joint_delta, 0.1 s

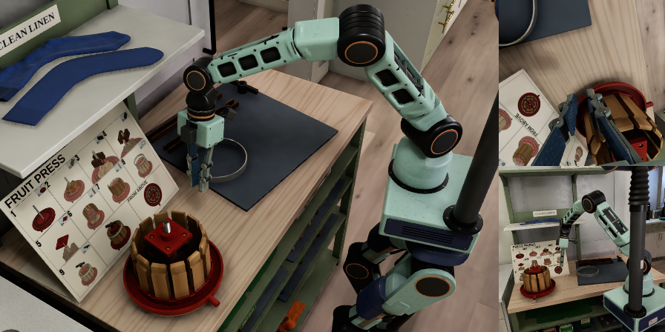R joints -38 34 -31 89 31 61 -71, 548 203 157, 2 19 -98, -92 38 5, 19. Torso joints 387. Base. Camera 155 1094 1108, 21 -70 -68, -96 -28 0

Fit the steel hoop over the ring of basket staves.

R515503486547487468511500 B500500500
